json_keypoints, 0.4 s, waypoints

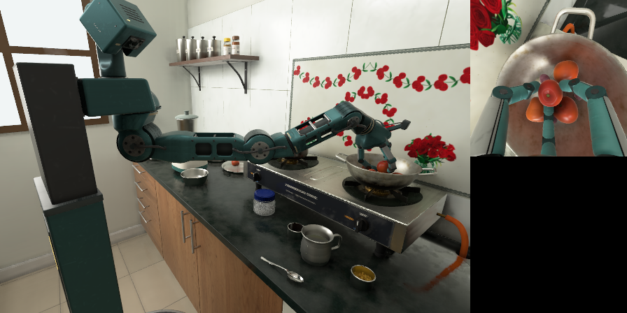R 678 -468 235, 39 -31 -87, -90 7 -43, 36, tips 0 -25 152, 25 14 152, -22 12 152. Base. Camera -181 -695 503, 64 71 -30, 74 -67 0
{"arm": {"points": [630.7, -430.9, 339.0, 703.0, -469.8, 247.2, 653.1, -466.2, 223.1], "thumb": [0.0, -24.7, 152.3], "index": [24.7, 14.3, 152.0], "middle": [-21.6, 12.5, 151.6]}, "base": [0.0, 0.0, 0.000]}

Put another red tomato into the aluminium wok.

{"arm": {"points": [631.8, -431.3, 332.7, 697.7, -469.8, 237.8, 661.3, -467.2, 220.2], "thumb": [1.0, -17.7, 149.3], "index": [14.8, 5.3, 147.1], "middle": [-15.6, 10.5, 149.6]}, "base": [0.0, 0.0, -0.001]}
